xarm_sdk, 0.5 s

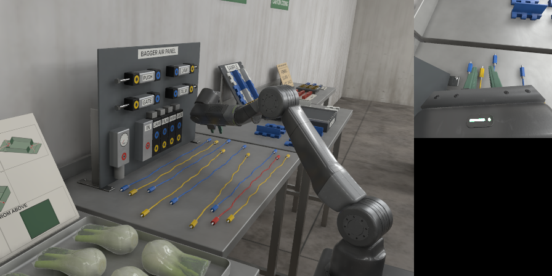R 713 -421 67, 8 -70 -71, -98 -17 6, 26. Base. Camera 52 1123 538, 40 -87 -29, -90 -43 6
arm.set_servo_cartesian([713.3, -421.0, 67.2, 175.3, -44.3, -76.6])
arm.set_gripper_position(201)
base.move(0.0, 0.0, 0.0)

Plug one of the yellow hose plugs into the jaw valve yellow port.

arm.set_servo_cartesian([716.7, -429.0, 48.3, 179.9, -44.9, -83.9])
